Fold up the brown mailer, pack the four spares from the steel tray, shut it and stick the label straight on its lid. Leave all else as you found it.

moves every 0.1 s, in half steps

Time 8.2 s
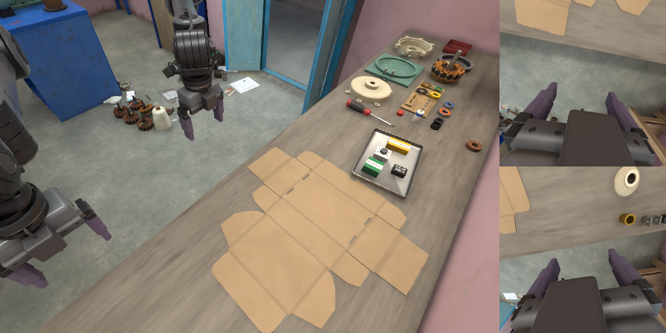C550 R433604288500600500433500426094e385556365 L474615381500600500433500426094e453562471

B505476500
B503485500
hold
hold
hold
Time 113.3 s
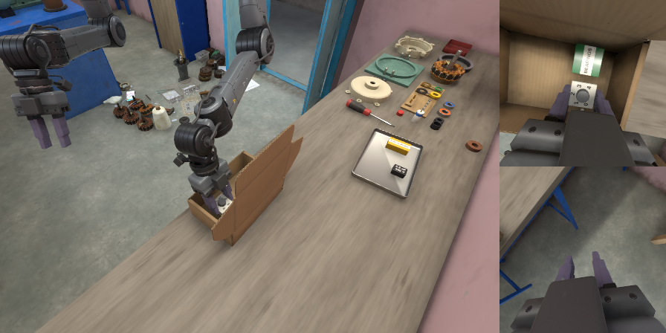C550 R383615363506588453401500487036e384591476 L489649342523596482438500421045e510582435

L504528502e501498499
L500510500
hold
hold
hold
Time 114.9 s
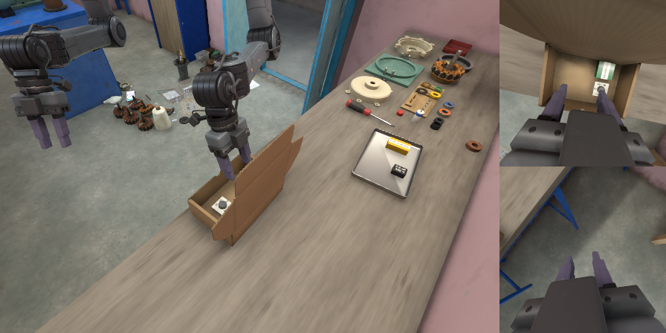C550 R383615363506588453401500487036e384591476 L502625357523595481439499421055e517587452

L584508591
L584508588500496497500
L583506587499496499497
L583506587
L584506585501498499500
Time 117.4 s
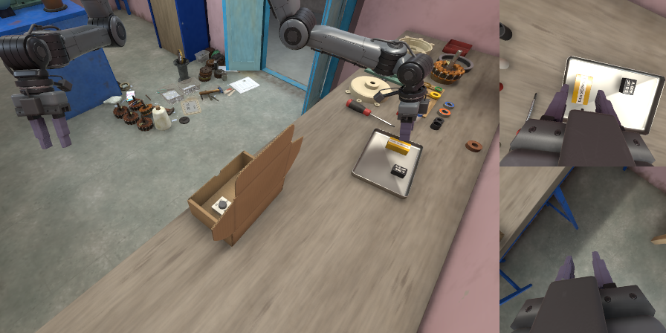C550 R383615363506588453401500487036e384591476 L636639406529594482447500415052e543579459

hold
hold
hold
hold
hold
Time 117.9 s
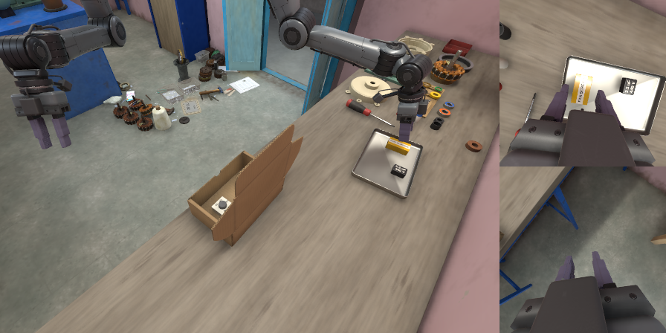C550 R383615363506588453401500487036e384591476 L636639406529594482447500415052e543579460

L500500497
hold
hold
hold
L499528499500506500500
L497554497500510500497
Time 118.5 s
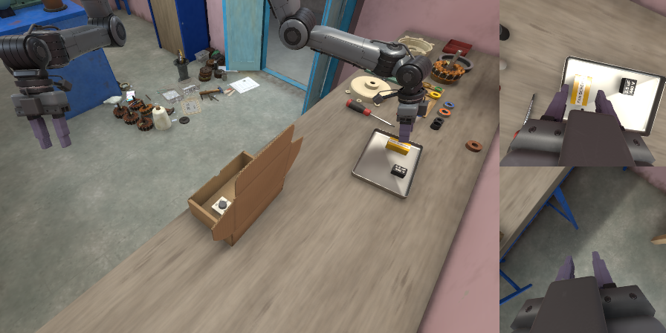C550 R383615363506588453401500487036e384591476 L636641405529594481445500416052e543578459

L497558500500508500500
L499548501
L500528500
hold
L500500500500500500497
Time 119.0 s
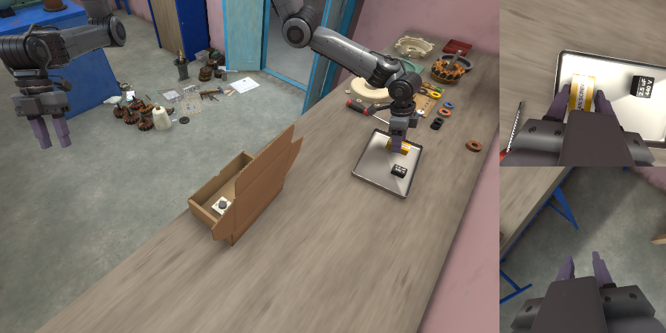C550 R383615363506588453401500487036e384591476 L636651405528594480442500418049e545577459

hold
L499500501500500500497
hold
L500500500500500500497
hold
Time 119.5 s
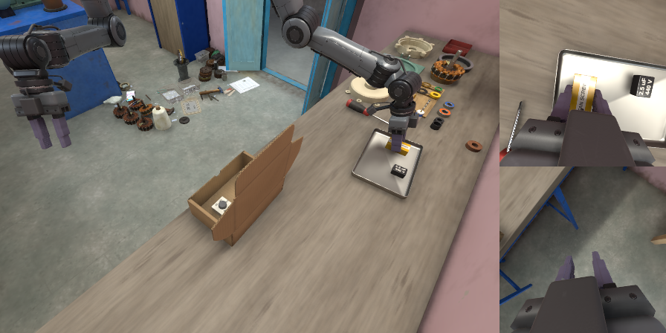C550 R383615363506588453401500487036e384591476 L636651405528594480442500418040e545577459

L501500499500500500497
hold
hold
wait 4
L500498500
hold
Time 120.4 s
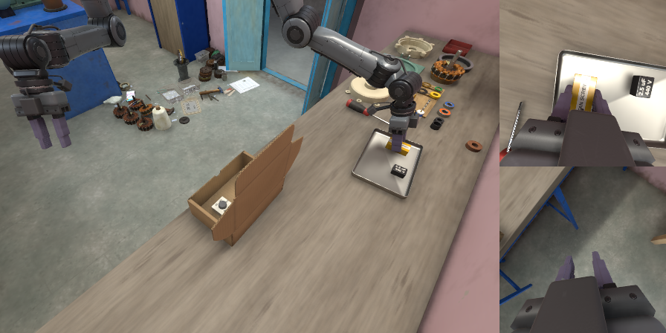C550 R383615363506588453401500487036e384591476 L636651405528594480442500418039e545577459

hold
hold
L501462501
L497426500
L477418497
L449430493
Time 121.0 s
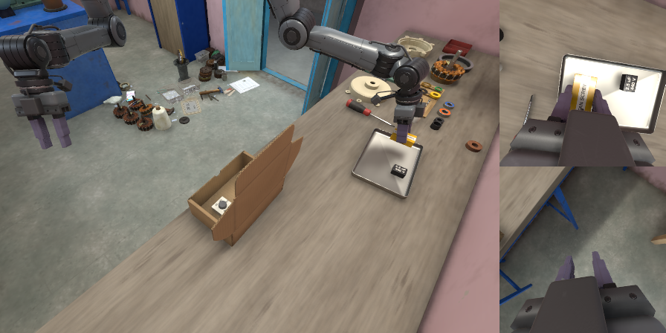C550 R384615363506588453401500487036e384591476 L634639405528594480442500418039e541580460

L412456492501500501500
L388478490
L377490490501502501500
L376494489
L376494489
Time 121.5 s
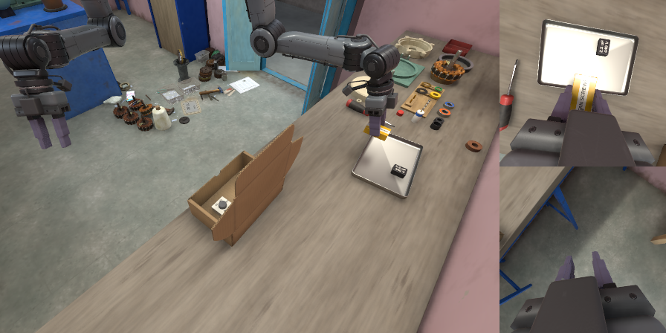C550 R383615363506588453401500487036e384591476 L605631402528594481442501419039e518589465

L374494487500502503500
L374492487
L376492489
L376494489501502501500
L376494489503502503500
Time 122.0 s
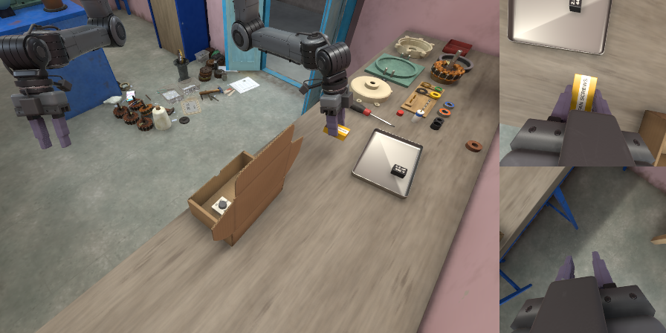C550 R383615363506588453401500487036e384591476 L571629399527594481441500419039e504590481

L377492484
L379492480
L382494466500502503500
L388498449e551498481
L398498428500502503500
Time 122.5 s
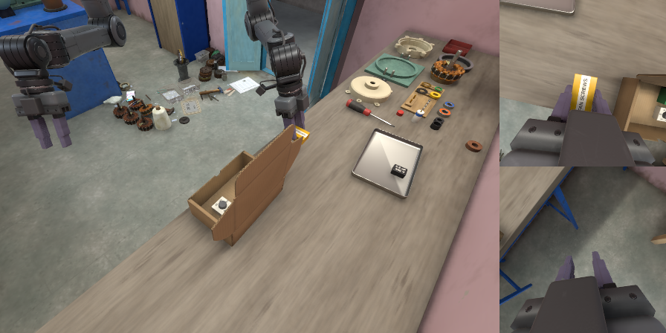C550 R383615364506588453401500487036e384591476 L539627391525595481440500420039e516588490

L411498413501502501500
L422498403501502501500
L427500398500502503500
L430504398500504503500
L437512402
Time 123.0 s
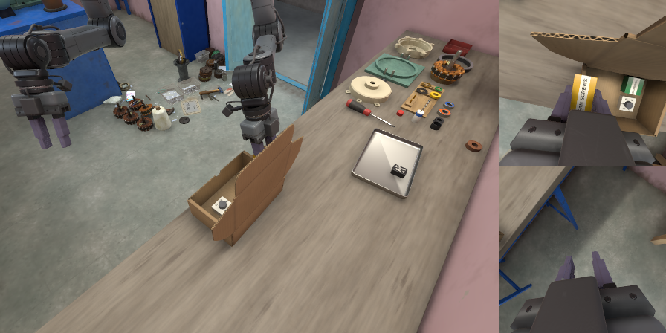C550 R383615363506588453401500487036e384591476 L518627365524595482439500421039e520588463

L458538427501502501500
L481564454
L498582480
L506586492499500501500
L506572497
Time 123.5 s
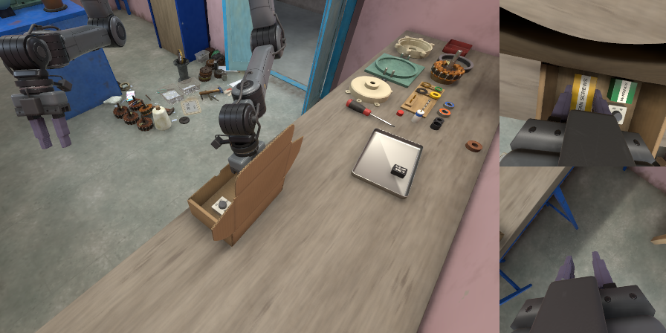C550 R383615363506588453401500487036e384591476 L513644353523596482438501421039e519586451

L503554500499500501513
L501530501
hold
hold
hold
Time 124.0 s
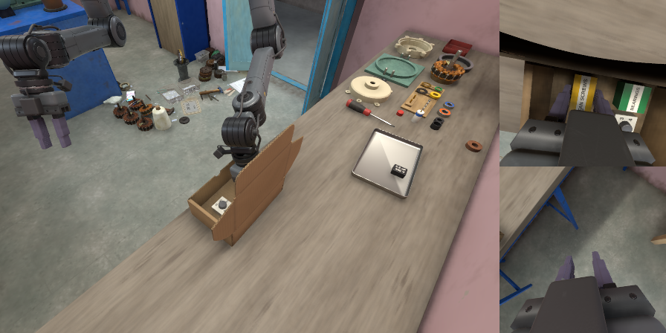C550 R383615363506588453401500487036e384591476 L513652353523596482438500421052e519586450

hold
hold
hold
L496458501
L493416504
L493400507
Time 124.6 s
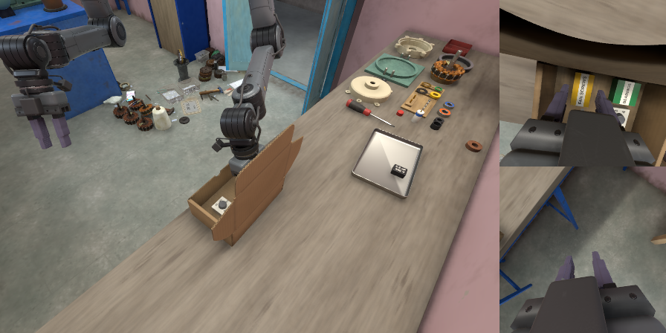C550 R383615363506588453401500487036e384591476 L512643353523596481438499421052e519587452

L497406514
L515424539
L538446566501498499500
L559476590500498497500
L570500602500498497497
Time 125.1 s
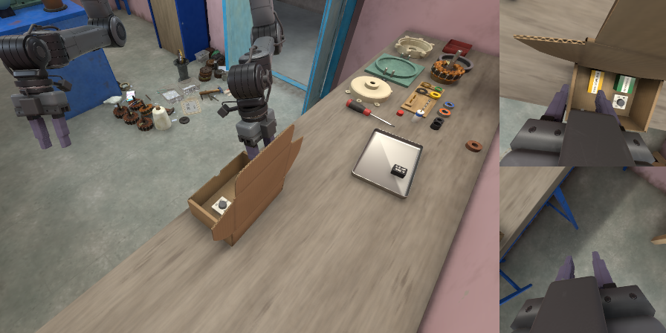C550 R383615363506588453401500487036e384591476 L519625367523595481439499421052e520589465

L573510605500498497497
L576510599e482496606
L589508584499498499500
L603508562499496499500
L615506531
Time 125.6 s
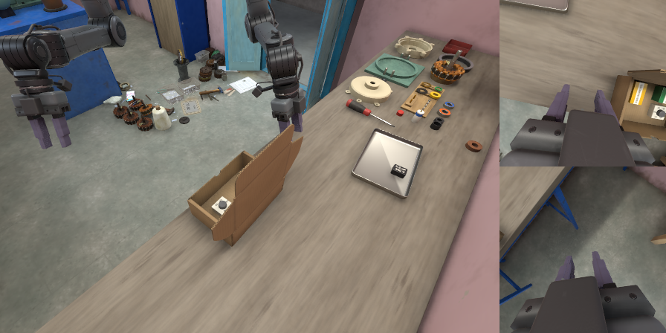C550 R383615364506588453401500487036e384591476 L542627391525595481440499420049e513588489

L620506501500498497500
L623504482
L625502472500498497500
L625502469
L627502468499498499500
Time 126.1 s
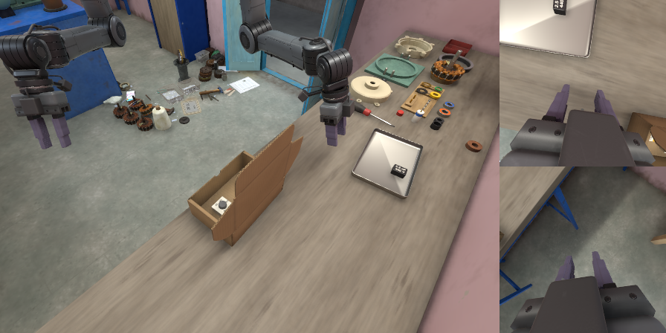C550 R383615363506588453401500487036e384591476 L576629388526595481441500419049e512590472

L624502468499498499500
L624502468
L625502469500498497500
L625502469497498497500
L622506469497498497500
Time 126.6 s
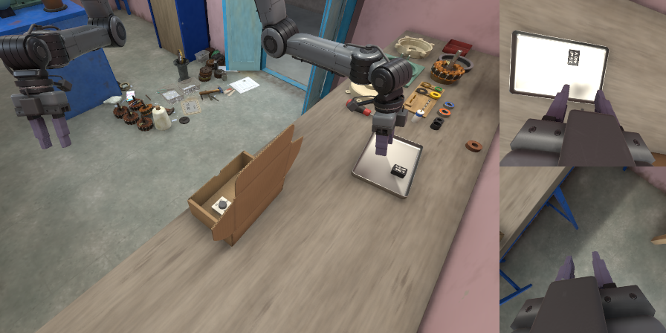C550 R383615363506588453401500487036e384591476 L610630381527594481443500418049e531583455

L612514470
L575534481499498499500
L536548491
L506538497
L501512499
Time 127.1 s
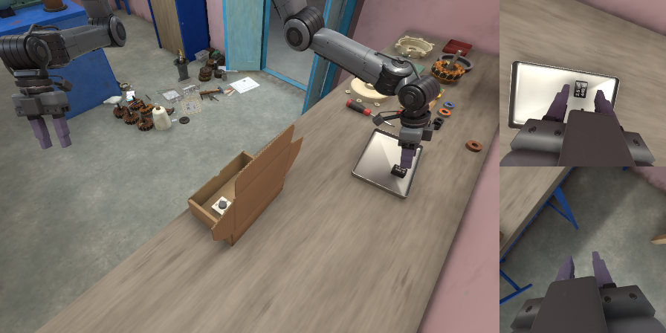C550 R383615363506588453401500487036e384591476 L626639377528594481443500418049e545574447

hold
hold
L499528501500498500500
L497554503500496500497
L497558503
